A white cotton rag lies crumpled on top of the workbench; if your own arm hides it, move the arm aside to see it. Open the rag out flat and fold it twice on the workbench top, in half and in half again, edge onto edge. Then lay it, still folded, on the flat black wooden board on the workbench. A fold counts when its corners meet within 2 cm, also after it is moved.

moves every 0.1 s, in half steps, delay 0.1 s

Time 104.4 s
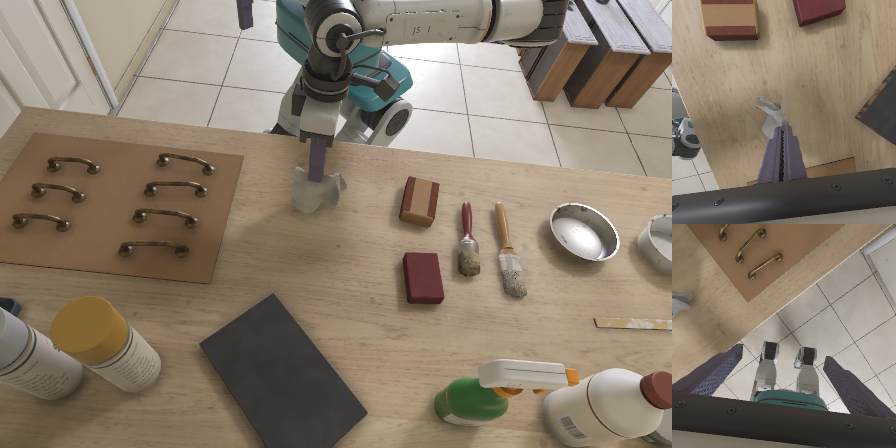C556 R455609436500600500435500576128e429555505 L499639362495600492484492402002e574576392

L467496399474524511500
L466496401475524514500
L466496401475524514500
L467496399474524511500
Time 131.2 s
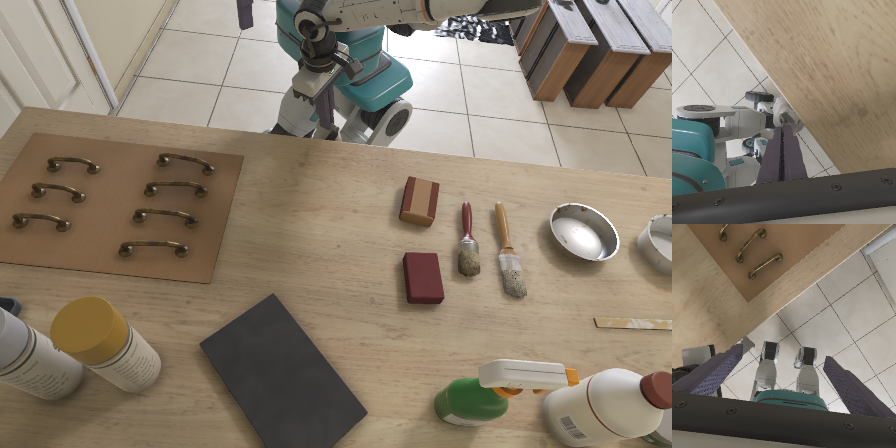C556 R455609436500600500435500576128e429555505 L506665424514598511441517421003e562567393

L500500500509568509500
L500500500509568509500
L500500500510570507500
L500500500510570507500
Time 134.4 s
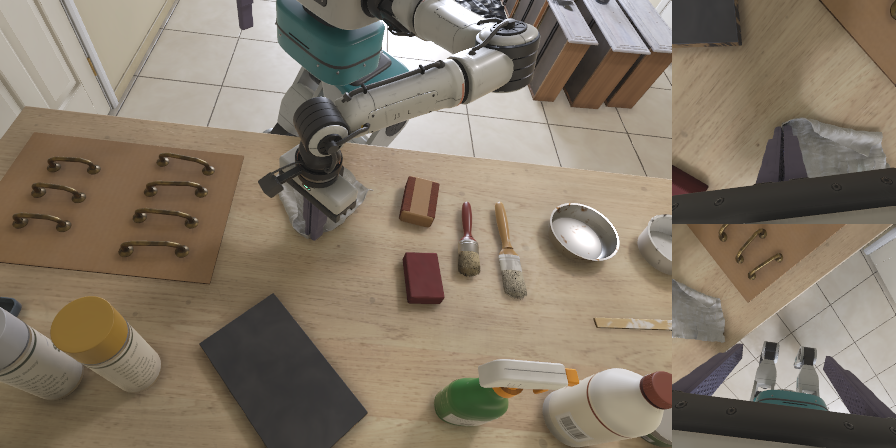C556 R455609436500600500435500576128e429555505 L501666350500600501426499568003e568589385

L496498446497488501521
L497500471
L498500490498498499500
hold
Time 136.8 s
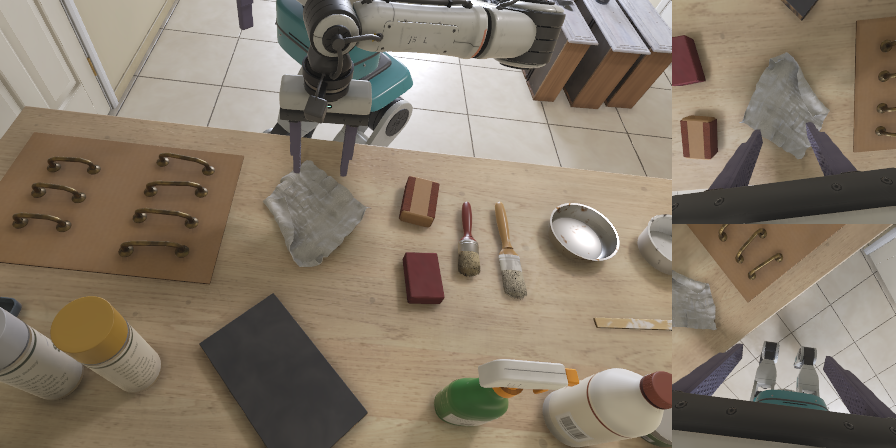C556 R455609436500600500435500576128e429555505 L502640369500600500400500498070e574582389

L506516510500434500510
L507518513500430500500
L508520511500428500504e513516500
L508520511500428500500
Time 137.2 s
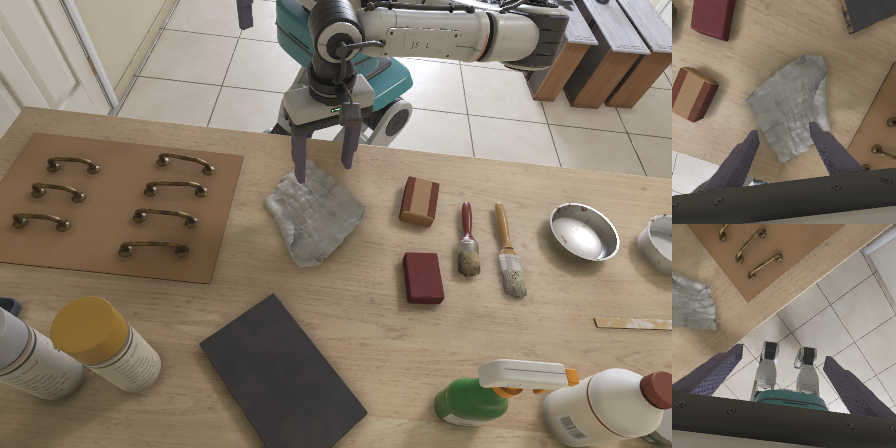C556 R455609436500600500435500576128e429555505 L504644372500600500413500451084e576584390

L508520511500428500504
L507518513500428500500
L507518513500428500504
L508520511500428500500
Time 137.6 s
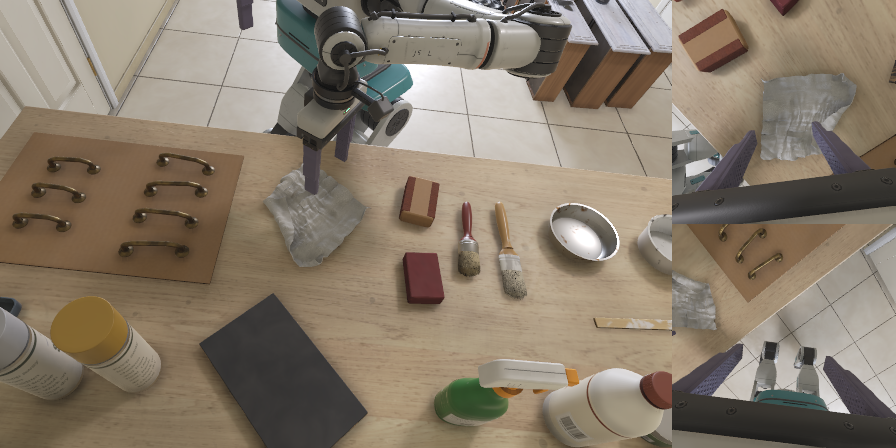C556 R455609436500600500435500576128e429555505 L506649374500600500452500412092e579586390

L510520512500428500504
L508518511500428500500
L507518513500428500503
L507520513500428500500e507518499
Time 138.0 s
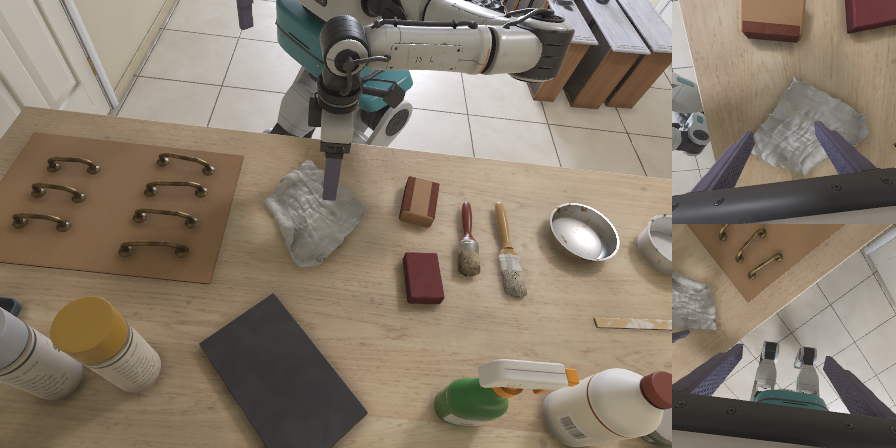C556 R455609436500600500435500576128e429555505 L507653377500600500505500400099e581588391

L508520511502428501504
L508520511502428501500
L506520510500432500500
L505532507500452500500
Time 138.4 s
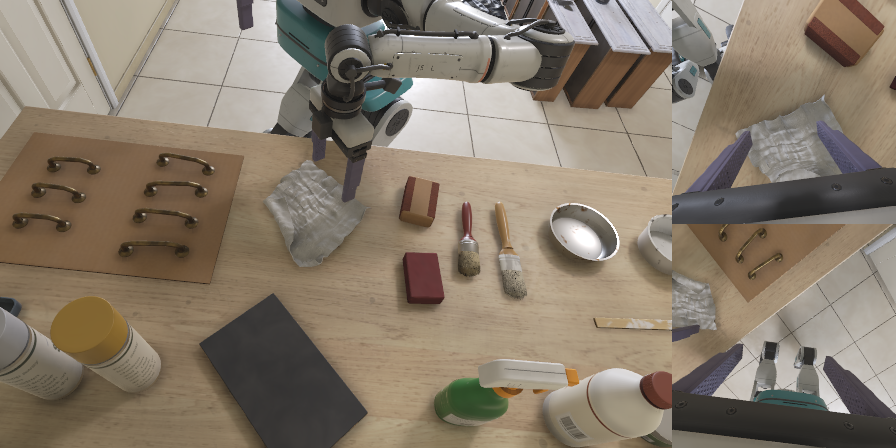C556 R455609436500600500435500576128e429555505 L509657379500600500556500417103e583592391

L504542505500474500500
L503542504500490500500
L501534503
L500526500500500500500
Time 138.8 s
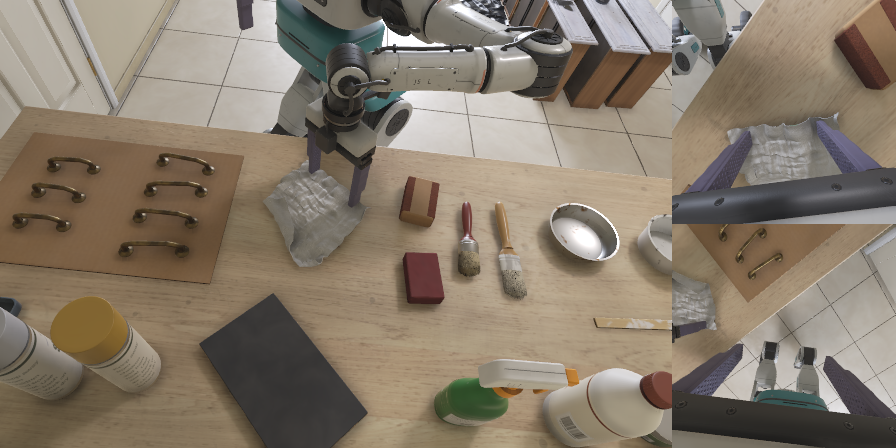C556 R455609436500600500435500576128e429555505 L510666380500600500570500429103e584595391

L501522498
L500512500
hold
hold
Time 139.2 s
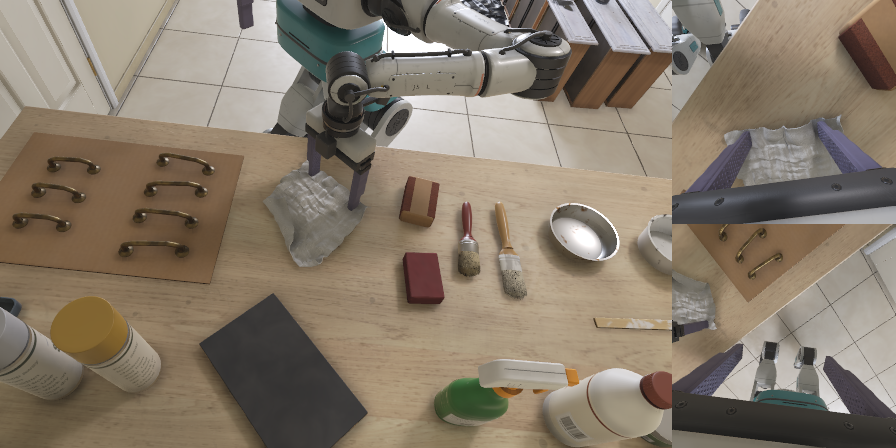C556 R455609436500600500435500576128e429555505 L510668380500600500570500429103e584596391

L502512501500512500503
L501512503500528500500
L504512505501542498500
L506512505501552498505
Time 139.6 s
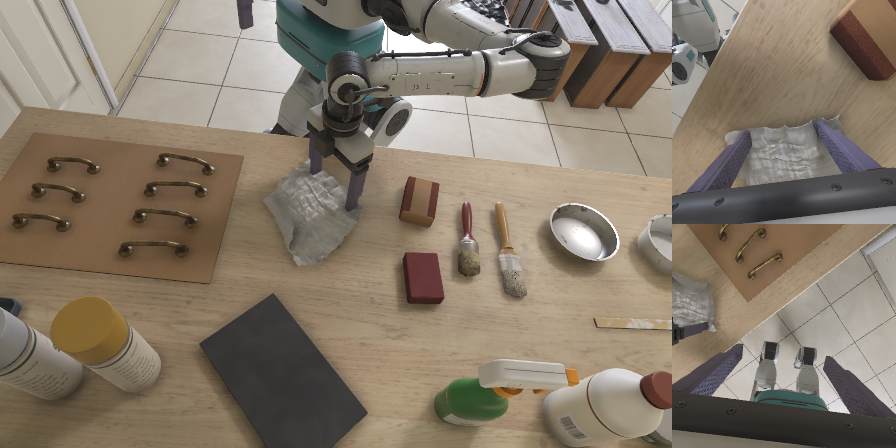C556 R455609436500600500435500576128e429555505 L510668381499600500560500420105e584596391

L508512506500556500500
L507512508500558500500
L505512507501558498500
L506512505499558497500
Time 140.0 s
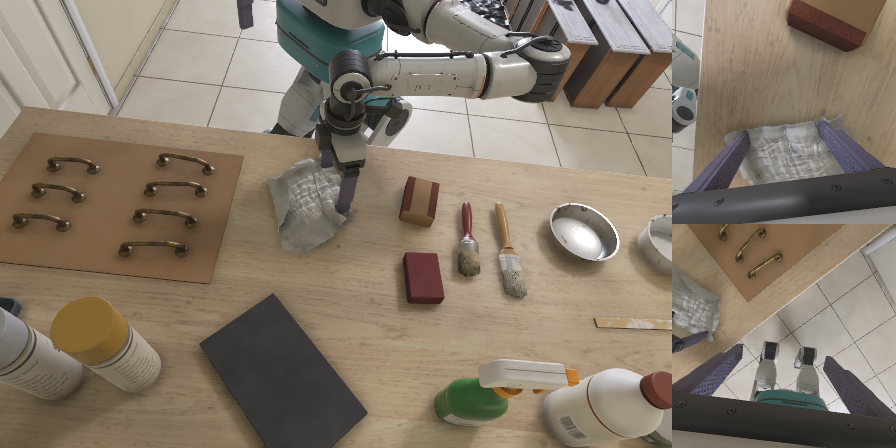C556 R455609436500600500435500576128e429555505 L511668382499600500523500403108e586598391

L508512506500558500500
L510512507500558500503
L505512507498558499500
L506512505499558497505
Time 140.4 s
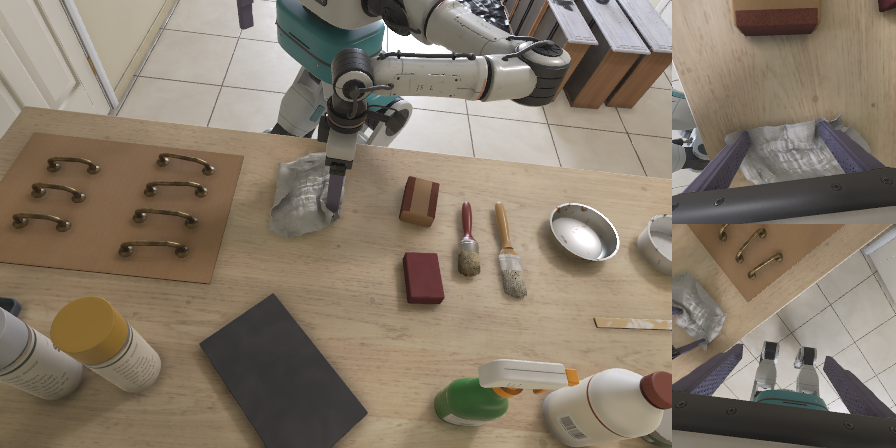C556 R455609436500600500435500576128e429555505 L511668383499600500482500402108e587600392

L508512506499560497500
L508512506500560500506
L506512505500558500500e508526502
L505512507500558500500
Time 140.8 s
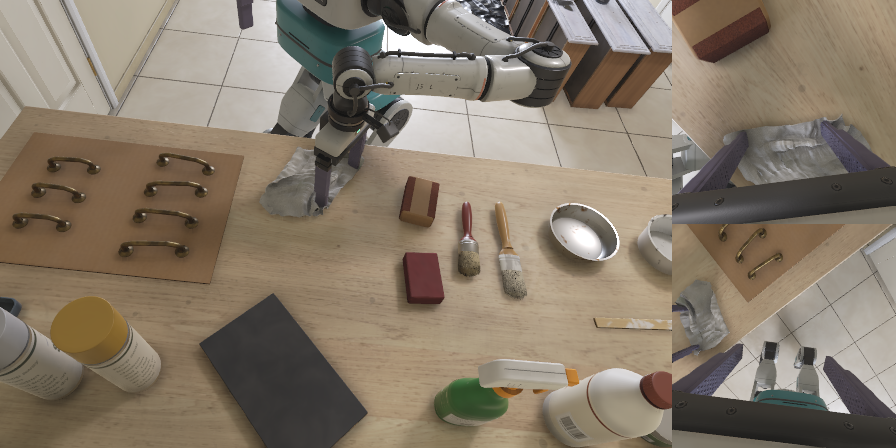C556 R455609436500600500435500576128e429555505 L512668384500600500442500418114e587601392

L505512507500558500500
L505512507500558500503
L503512506500558500500
L503512506500558500500
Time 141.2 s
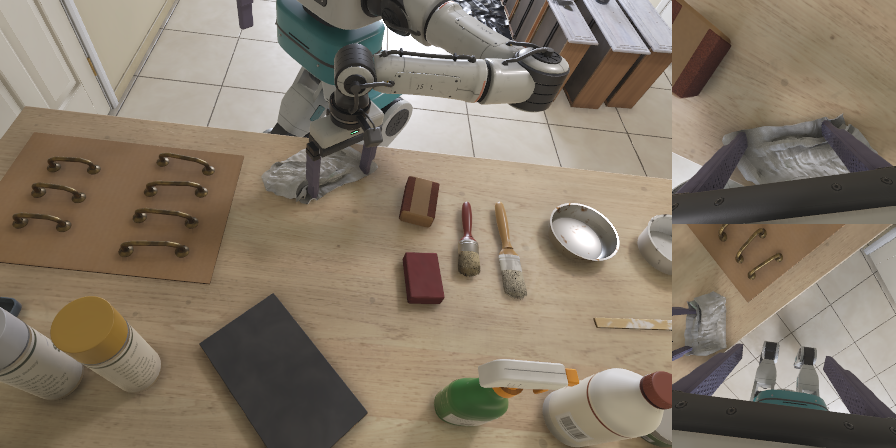C556 R455609436500600500435500576128e429555505 L513668386500600500414500449117e588603392

L503512506500558500500
L503510506502558501500
L503510511503556499500
L502510519503550499503
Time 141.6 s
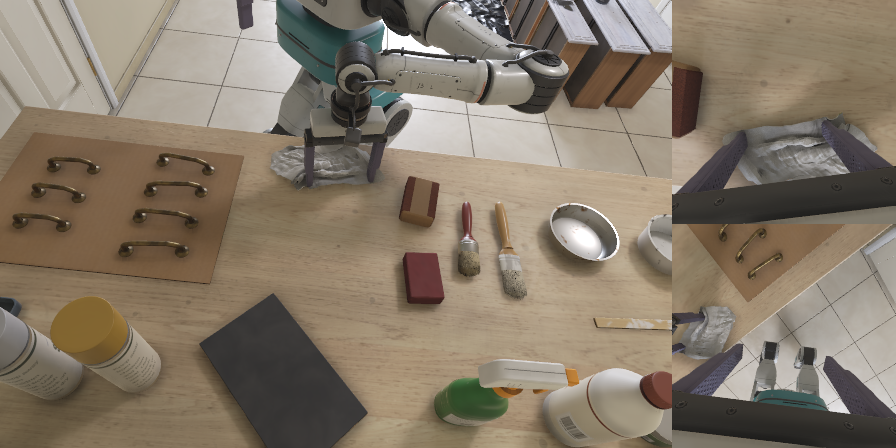C556 R455609436500600500435500576128e429555505 L513668387500600500401500489117e588605392

L489510546504530500500
L478510572507512499500
L471510586507504499500e464440486
L471510586509502500497
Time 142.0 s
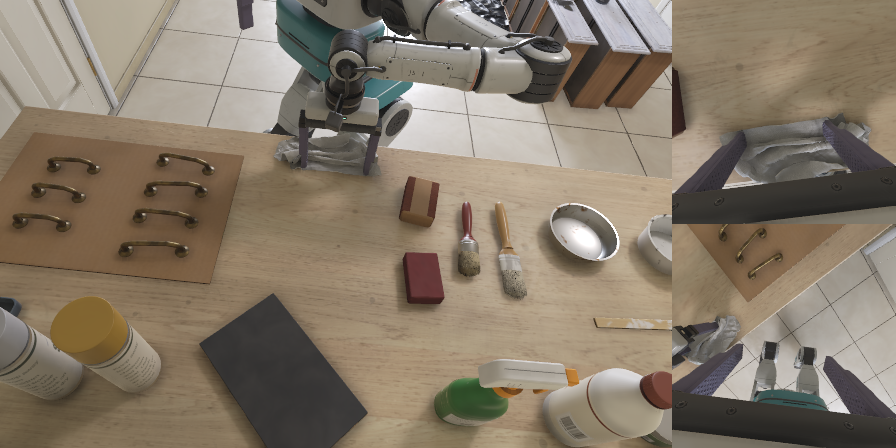C556 R455609436500600500435500576128e429555505 L510668398500600501400500507120e586599391

L475510575
L481510558507500499500
L491510536507500499500
hold
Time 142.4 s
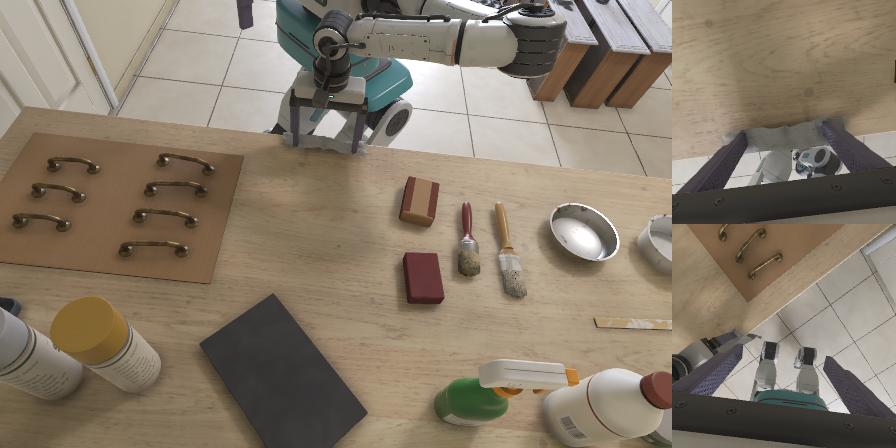C556 R455609436500600500435500576128e429555505 L505668411500600504400500507117e577586389

hold
hold
L502512505504502500503
hold
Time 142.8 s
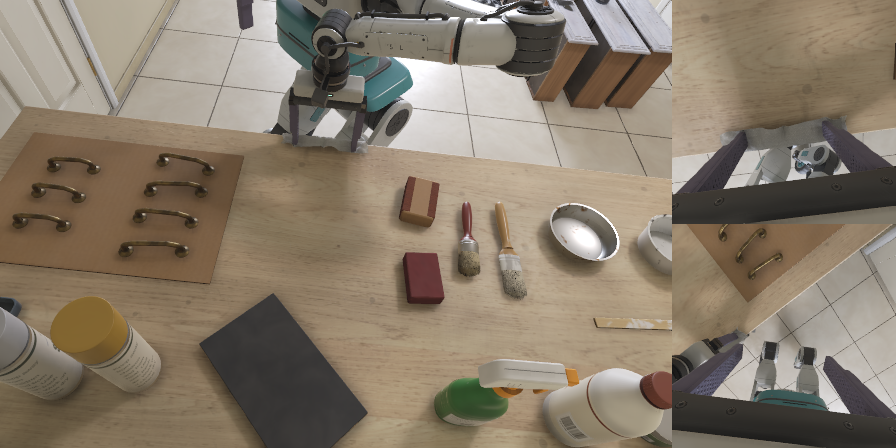C556 R455609436500600500435500576128e429555505 L505668412500600505400500507117e576585389

hold
L503512504503500499500
L504512497
L502512474
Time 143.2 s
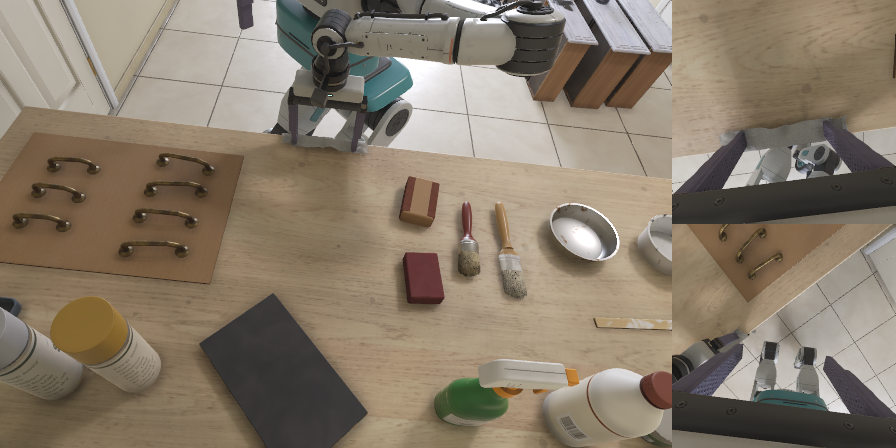C556 R455609436500600500435500576128e429555505 L505668412500600505400500508120e576585389

L499512445
L498512422498500499497
L498512409
L498512404497500501500
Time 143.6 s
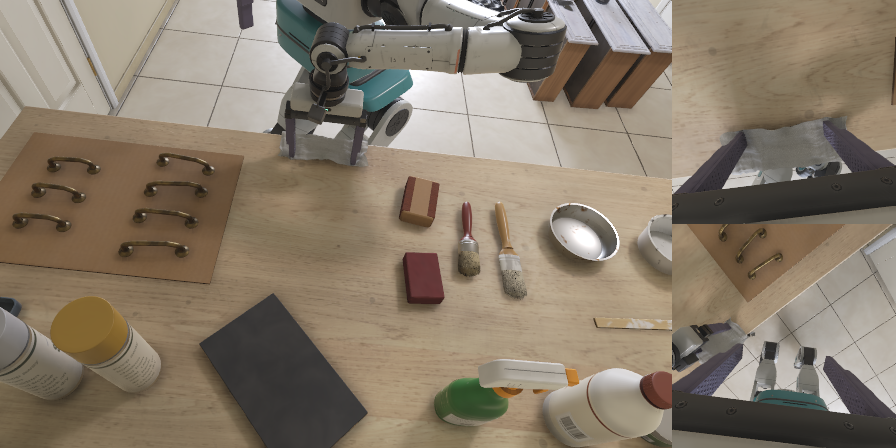C556 R455609436500600500435500576128e429555505 L504668400500600505400500508120e577588389

L496512403
L494512402496500500500
L497512402
L497512402
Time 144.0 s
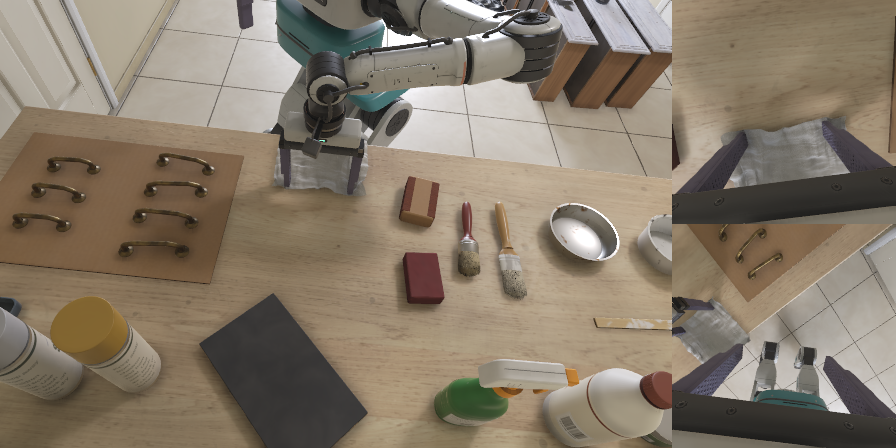C556 R455609436500600500435500576128e429555505 L502668380500600503400500507117e576588388

L496512403496500500503
L496512403
L499512407
L498512422497500501500
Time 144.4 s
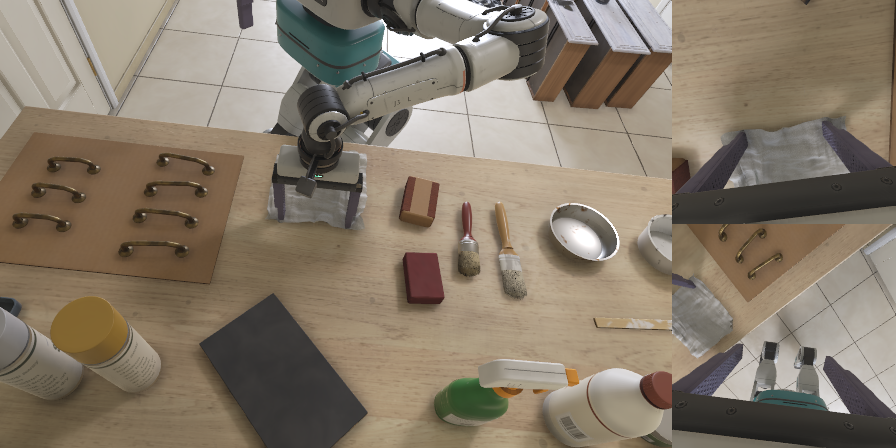C556 R455609436500600500435500576128e429555505 L501668359500600502400500507117e570585387

L498512443
L500512469
L502512488498500499500
L502512496498502499497
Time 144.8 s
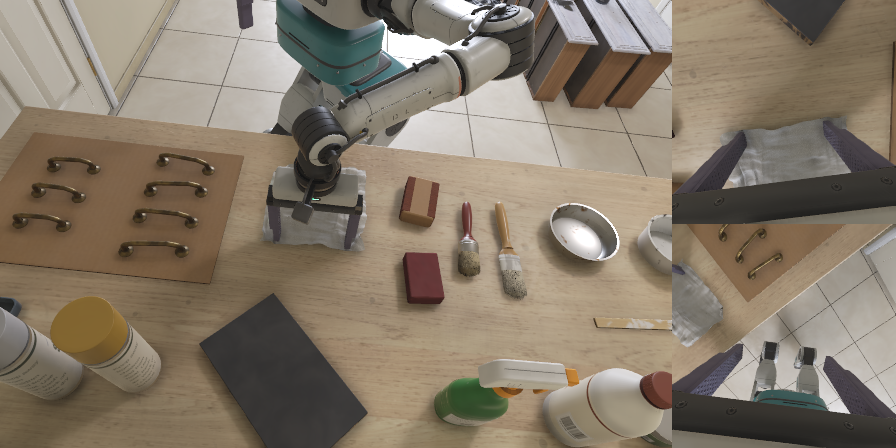C556 R455609436500600500435500576128e429555505 L500668349500600500400500507120e564585385

hold
hold
L501510498500500500496
L503510499
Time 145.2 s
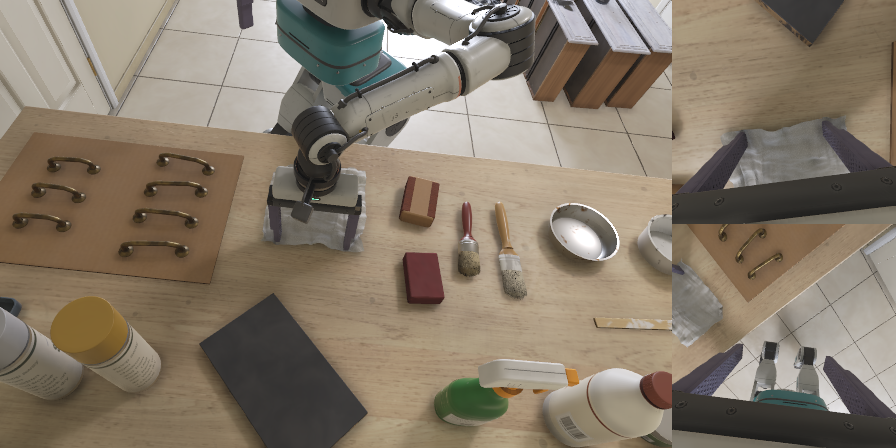C556 R455609436500600500435500576128e429555505 L500668349500600499400500508116e564584385

L503510499501500498503
hold
hold
L502486501
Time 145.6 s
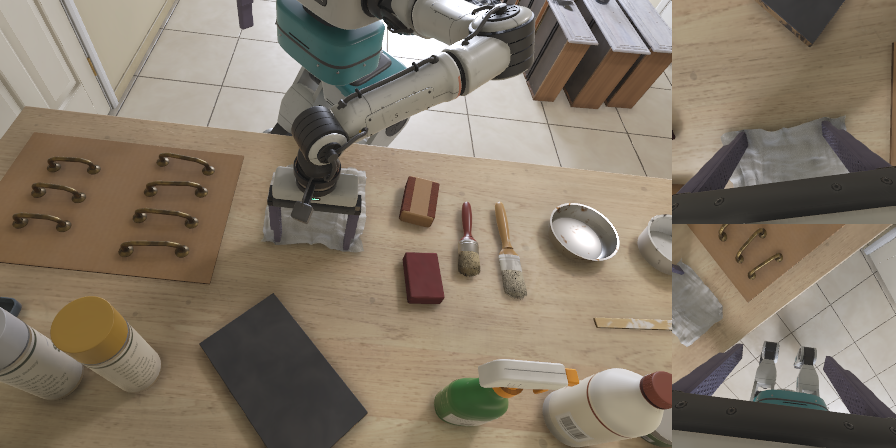C556 R455609436500600500435500576128e429555505 L500668349500600500400500507116e564584385

L503460504501494498490
L501450512500470500486
L502456519500444500469
L501464523500432500500e513490509
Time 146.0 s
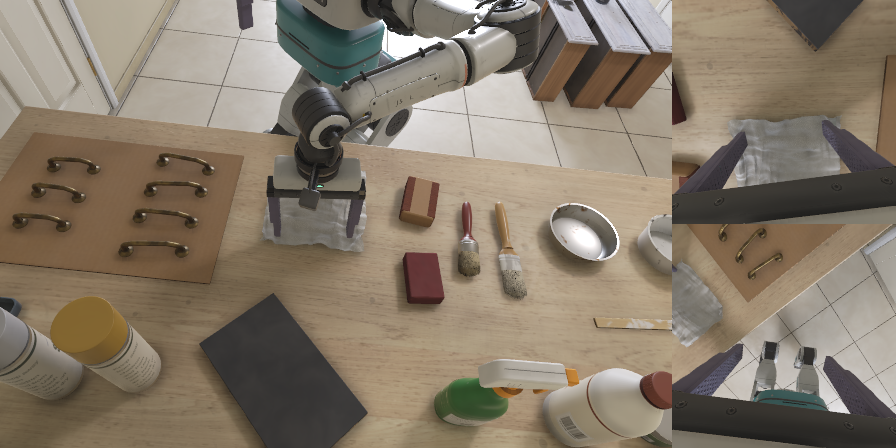C556 R455609436500600500435500576128e429555505 L501660351500600500400500491119e566582386

L501468525500426500460
L501470528502424501476
L501470528502424501478
L501470528500424500500
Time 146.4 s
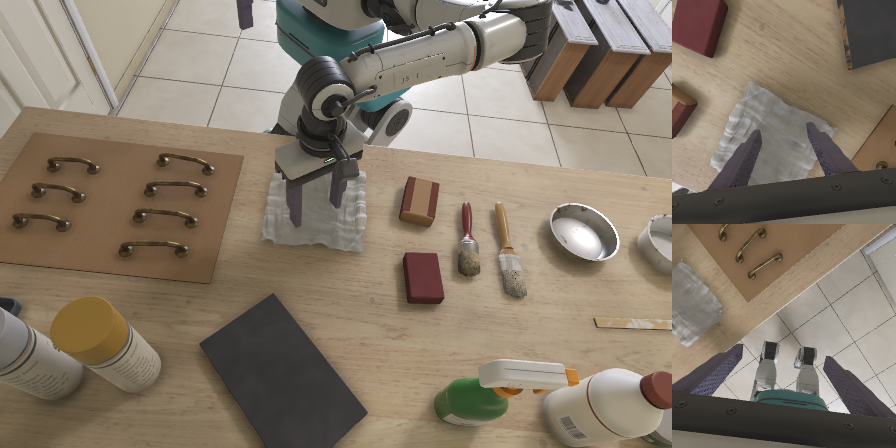C556 R455609436500600500435500576128e429555505 L501653356500600500420500439061e569580388

L501470528500424500485
L501470528500424500500
L502472526501428498492
L502478522503440499500
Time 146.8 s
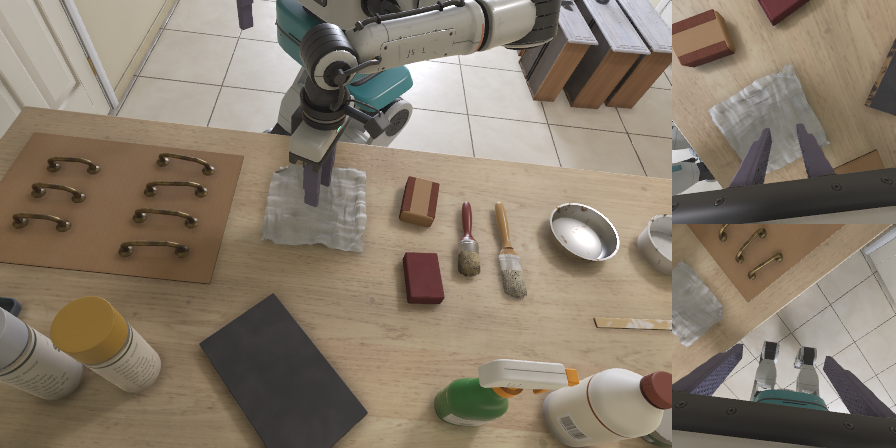C556 R455609436500600500435500576128e429555505 L502646363500600499466499406033e571576391

L502484514500458500500
L501492507500478500500
hold
hold
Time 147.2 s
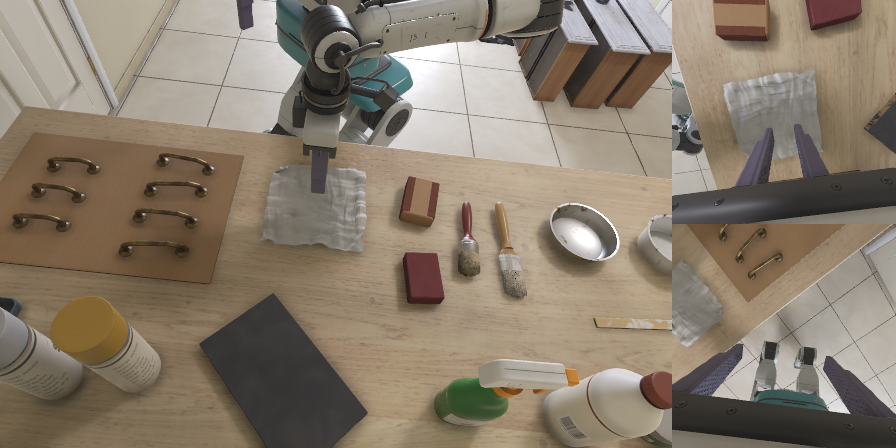C556 R455609436500600500435500576128e429555505 L502643365500600500493500400033e572573393

hold
hold
L490512515500482500496
L478524534502462501490
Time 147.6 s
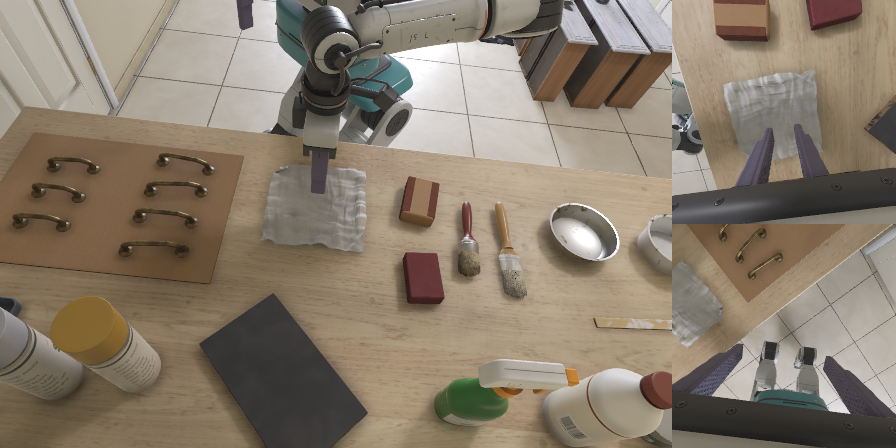C556 R455609436500600500435500576128e429555505 L502644366500600500494500400033e572573393

L470534550502446501500
L463540558502434501484
L461544563502426501500
L462546561502428501500
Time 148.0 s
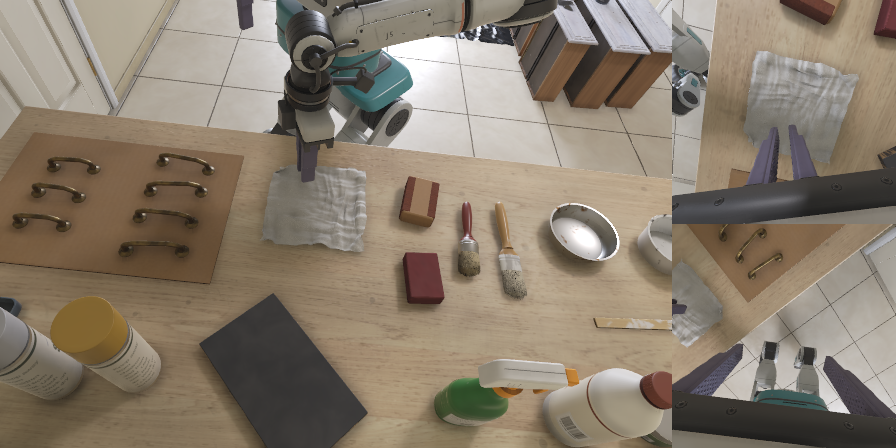C556 R455609436500600500435500576128e429555505 L495652377500600501538501407017e567569394

L470550550501442503500
L480550535501460503500
L489546517502480501500
L495540504502494501497
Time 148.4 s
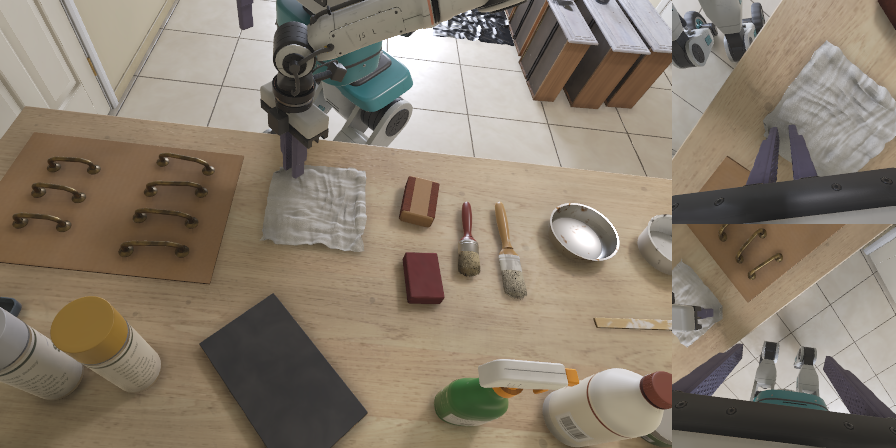C556 R455609436500600500435500576128e429555505 L489663387499600501570501428017e559565394

L500532500
L500524500501500503510
L495512504
L491510509500500500526
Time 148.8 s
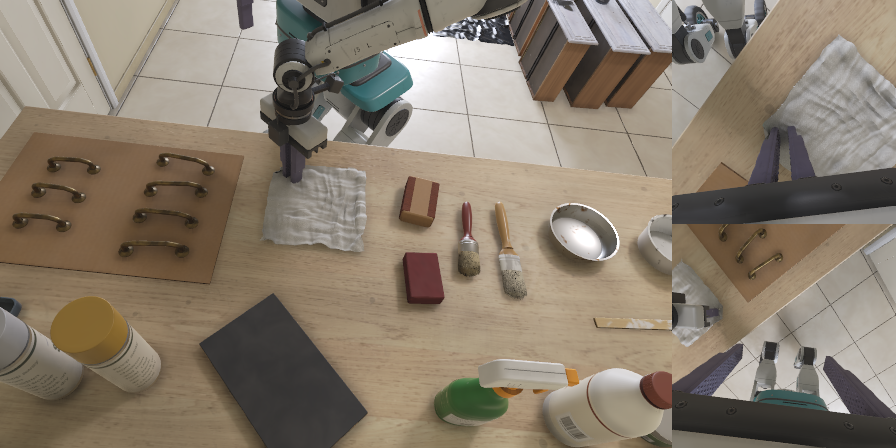C556 R455609436500600500435500576128e429555505 L489668387498600501571502429014e556566393

L490510511
L493510510501500498528
L493510510
L493510510502500501500e497510492
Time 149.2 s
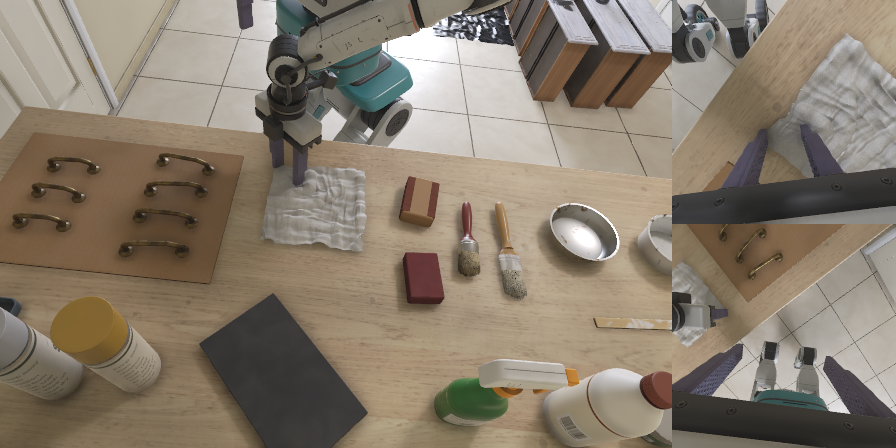C556 R455609436500600500435500576128e429555505 L486668389499600500571501429052e553565393

hold
hold
L500510504
hold
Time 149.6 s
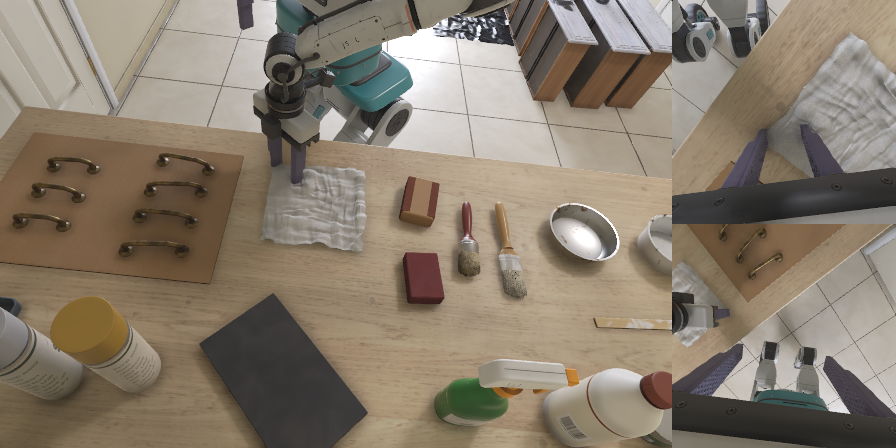C556 R455609436500600500435500576128e429555505 L486668390499600500571501429052e553566392

hold
hold
L501486503
L503464499501504498494
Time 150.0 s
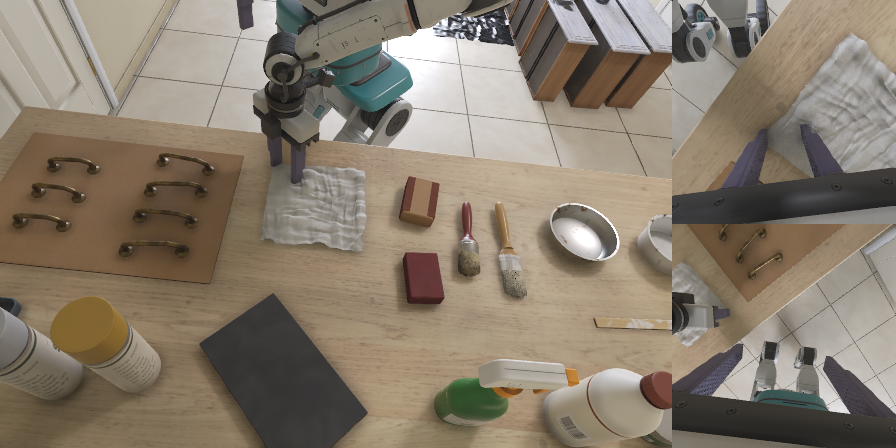C556 R455609436500600500435500576128e429555505 L486668390499600501571501429052e552566392

L513446480498526499495
L527442462498548499489
L537446447500560500500
L538448443501566498489
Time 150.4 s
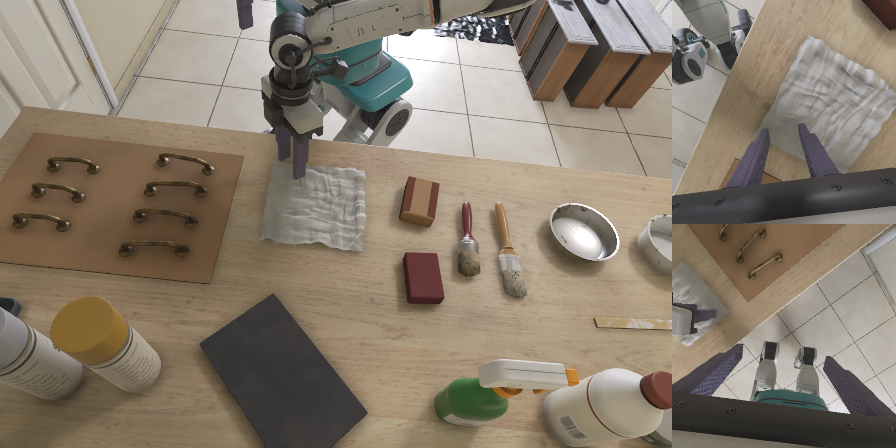C556 R455609436500600500435500576128e429555505 L490657384500600500551500414046e559566393

L538450443501568498500
L537454447498564499496
L531464458498550499500
L523474469498536499500
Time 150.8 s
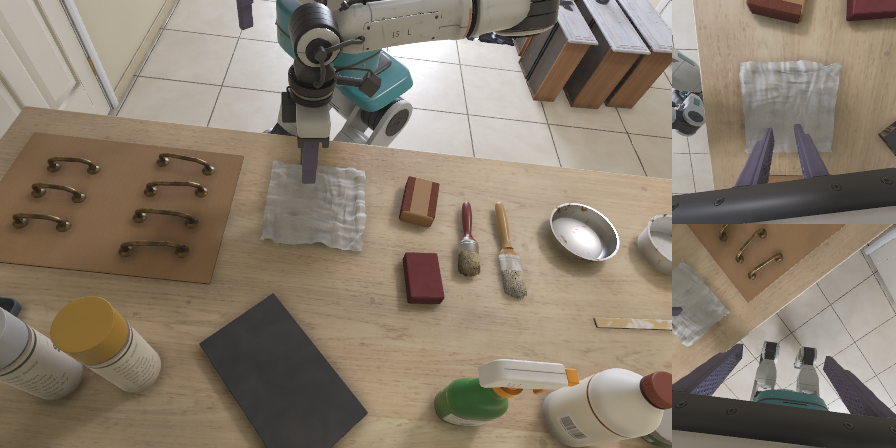C556 R455609436500600500435500576128e429555505 L498646372499600500505500400033e569572393

L511488483499520497500
hold
hold
hold
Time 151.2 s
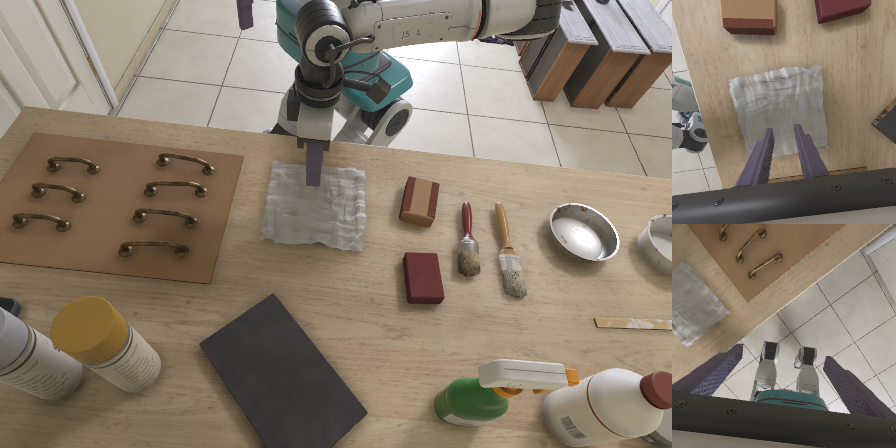C556 R455609436500600500435500576128e429555505 L500644369500600500492500400033e571573393

L500512482
L499524463
L499538445
L500546435499500502497
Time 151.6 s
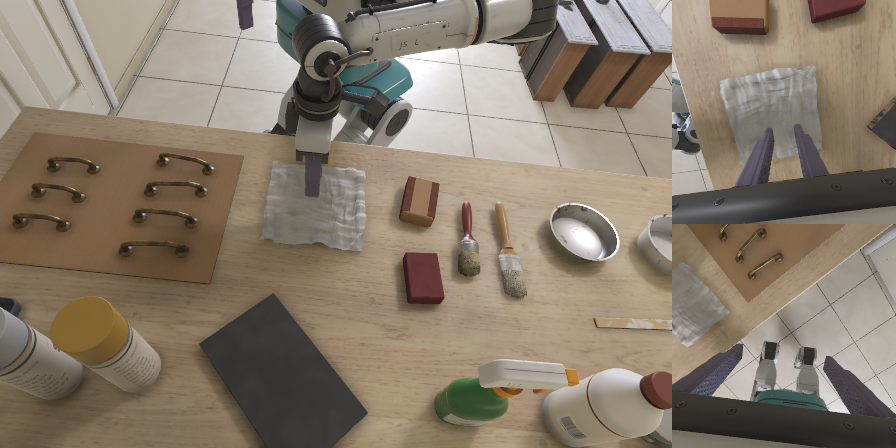C556 R455609436500600500435500576128e429555505 L499647364501600500493500400033e569574392

L500550430
L499550432
L498552452
L499552475
